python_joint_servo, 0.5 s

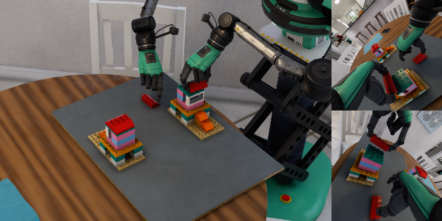R joints 86 52 -94 91 107 -44 -42, 536 -142 86, 2 2 -100, 36 93 3, 51, tips 16 1 125, 15 92 125, 6 44 74, -10 40 66, -21 39 59. L joints 74 27 -75 115 36 -93 74, 467 -10 164, -1 1 -100, -100 8 1, 59, tips 15 -9 124, 23 -83 125, 7 -84 125, -10 -43 56, -22 -42 51. Torso joints 238. Base. Camera 1376 1079 1162, -46 -64 -62, -81 58 1
right.servo_j([1.495, 0.900, -1.647, 1.582, 1.871, -0.772, -0.735])
right.gripper.move(0.051)
right.move_thumb(0.016, 0.001, 0.125)
right.move_index(0.015, 0.092, 0.125)
right.move_middle(0.006, 0.044, 0.074)
right.move_ring(-0.010, 0.040, 0.066)
right.move_little(-0.021, 0.039, 0.059)
left.servo_j([1.293, 0.476, -1.313, 2.013, 0.637, -1.628, 1.291])
left.gripper.move(0.059)
left.move_thumb(0.015, -0.009, 0.124)
left.move_index(0.023, -0.083, 0.125)
left.move_middle(0.007, -0.084, 0.125)
left.move_ring(-0.010, -0.043, 0.056)
left.move_little(-0.022, -0.042, 0.051)
torso.move(0.238)
base.move(0.000, 0.000, 0.000)

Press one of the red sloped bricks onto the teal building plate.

right.servo_j([1.387, 0.774, -1.531, 1.272, 2.043, -1.087, -1.331])
right.gripper.move(0.052)
right.move_thumb(0.015, 0.002, 0.125)
right.move_index(0.015, 0.092, 0.126)
right.move_little(-0.021, 0.038, 0.059)
left.servo_j([1.288, 0.399, -1.333, 1.962, 0.597, -1.685, 1.372])
left.gripper.move(0.044)
left.move_thumb(0.016, -0.021, 0.123)
left.move_index(0.023, -0.076, 0.125)
left.move_middle(0.007, -0.079, 0.125)
left.move_ring(-0.011, -0.043, 0.056)
